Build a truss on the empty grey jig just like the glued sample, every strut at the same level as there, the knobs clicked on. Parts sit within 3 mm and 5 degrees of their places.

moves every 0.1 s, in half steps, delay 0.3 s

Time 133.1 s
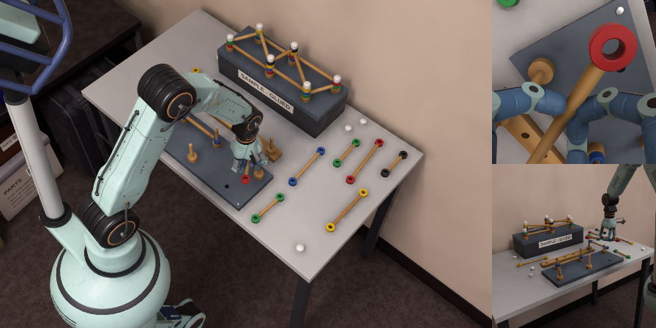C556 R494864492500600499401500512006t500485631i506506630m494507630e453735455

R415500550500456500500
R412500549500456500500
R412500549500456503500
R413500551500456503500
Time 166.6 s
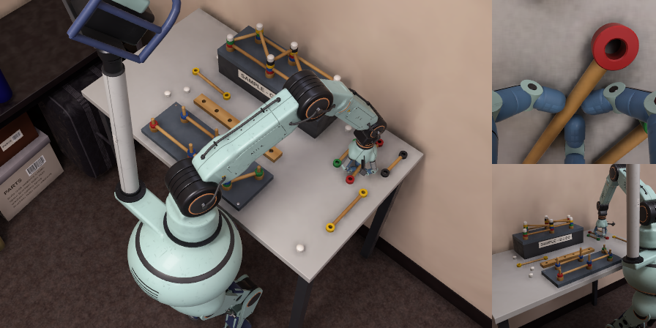C556 R590894507500600499420500561015t500482633i512508633m487508633e537768479

R500480500t500519487i481487481m519487481
R499470498
R492460496500496500500t500518488i481487481
R481452492500492500500i481487480
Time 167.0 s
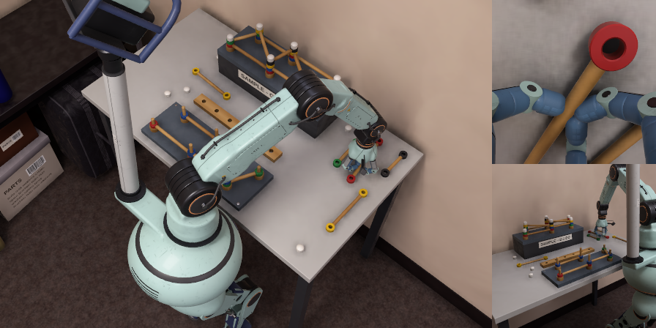C556 R590892507500600499420500560006t500484630i506506629m494506629e536768479

R465446484500484500500
R447446477501476502500
R427450473501468502500
R413456471498462501500t500517488i482487481m518487481
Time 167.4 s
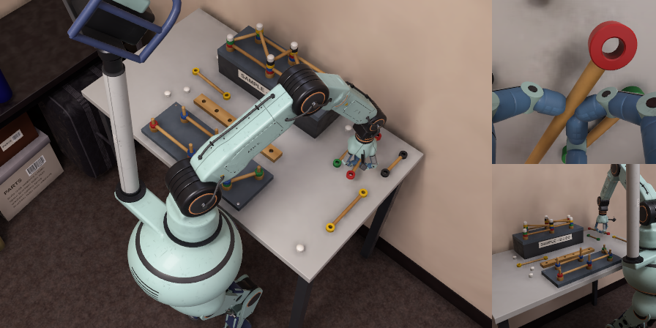C556 R587883505500600500418500557005t500484631i506506630m494506630e533761478

R404460473498456501500
R399466476498454501500
R395472482498454501500
R395476487500452503500
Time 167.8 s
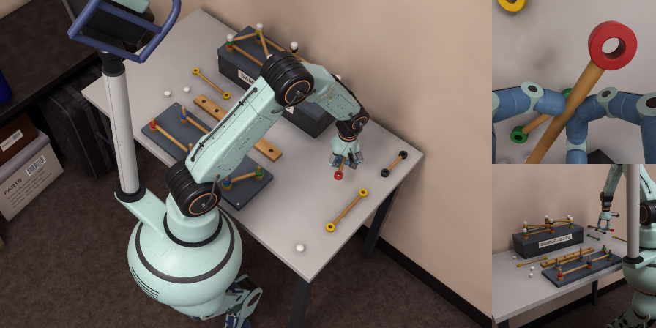C556 R571872499500600500406500534005t500484631i506506630m495506630e522745473

R398482495500454503500
R396488499498454501500
R396494506498454501500
R396498512500454503500
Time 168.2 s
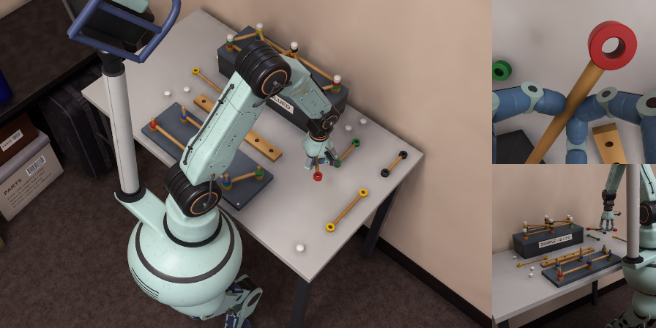C556 R548866495500600500400500498005t500484631i506506630m495506630e508733469

R397500516500454503500
R399500522501454502500
R401500528501454502500
R407500530500458503500
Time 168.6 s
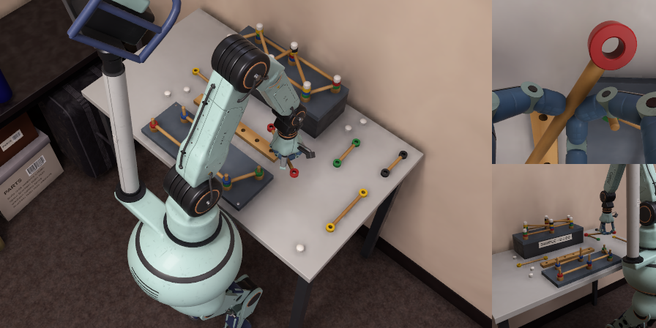C556 R525865496500600499407500464005t500484631i506506630m495506630e495726468

R422500529500466503500
R439500526501474502500
R459502519501482502500
R475502514501488502500
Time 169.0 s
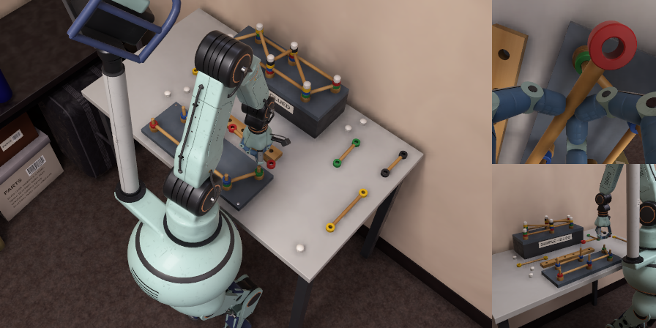C556 R504865501500600499424500435005t500484631i506506630m495506630e486724469

R489504508
R497506502
hold
R500502500
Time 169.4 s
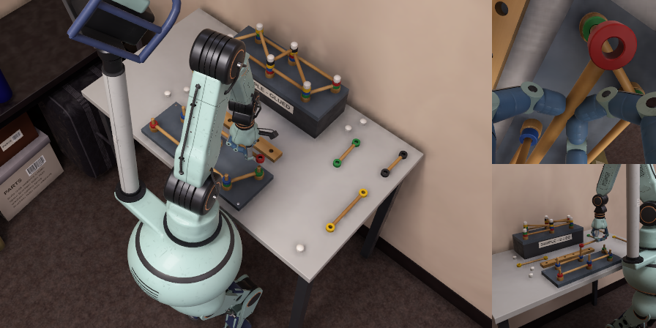C556 R496865504500600500433500426005t500484631i506506630m495506630e483723470

Rt500516489i482488481m517488481
hold
hold
R500504500501504502500
R500508500502508503500
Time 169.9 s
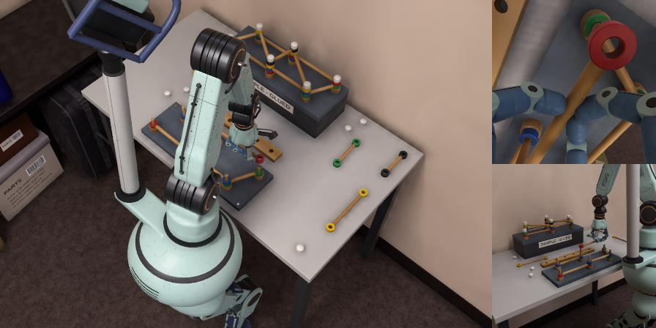C556 R496866504500600500433500426005t500484631i506506630m495506630e483724471

R500514500
R500520500
R498528501
R498534501
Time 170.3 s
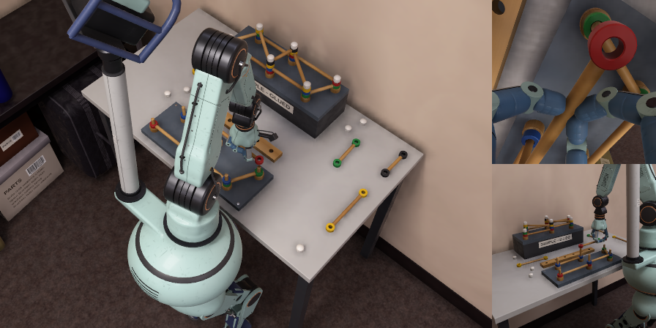C556 R496867504499600501430499429005t500484631i506506630m495506630e484724472

R500530500
R500526500
R500526500
R500528500
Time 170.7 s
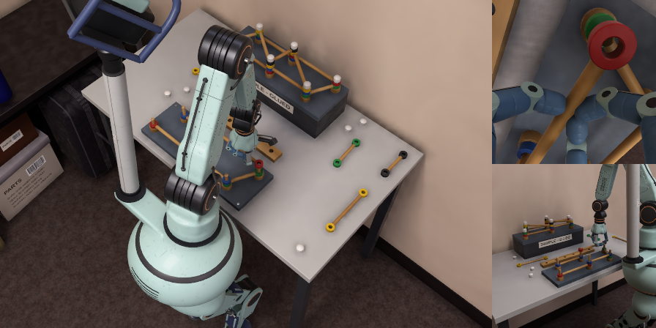C556 R495874505498600501430499429005t500484631i506506630m495506630e487728478

R500522500
R500514500
R500508500
R500502500
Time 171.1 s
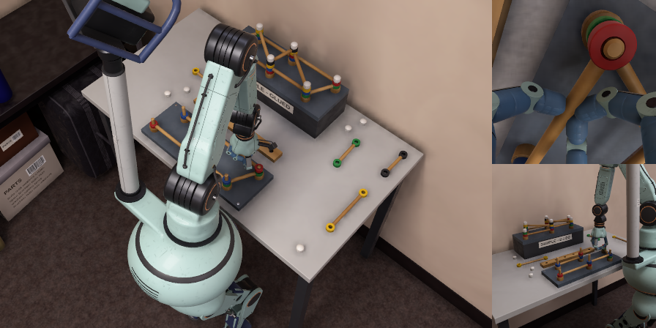C556 R495879505498600501430499429005t500484631i506506630m495506630e490732484

hold
hold
Rt500509495i490493491m510493491
R500498500t500499500i499500500m501500500
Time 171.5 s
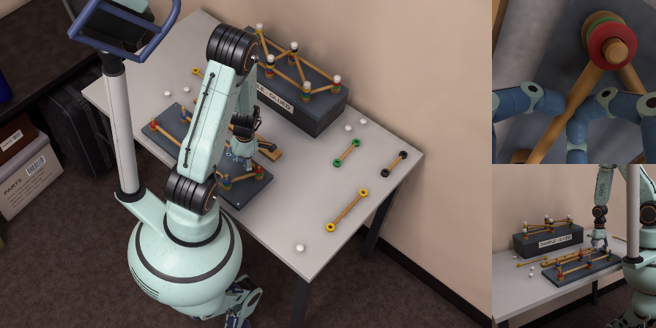C556 R495881505499600501430500429005t500484631i506506630m495506630e491733486

Rt500498500i502501500m498501500
R500498500t500496499i504502500m496502500
R500490500t500491500i511506500m488506500
R502478499t500482502i518509501m481509502
R509462498498504501500t500488501i516508502
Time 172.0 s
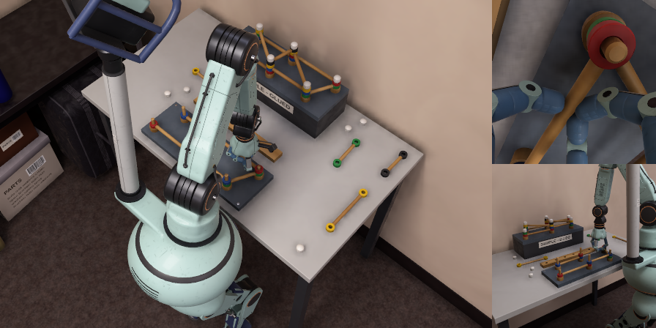C556 R495880505499600501430500429008t500482632i507506631m494507630e490733485

R520450500500510500500t500495501m489504502
R538460504500518500500i505502501
R556476505500528500500t500502500
R578490506499538498500
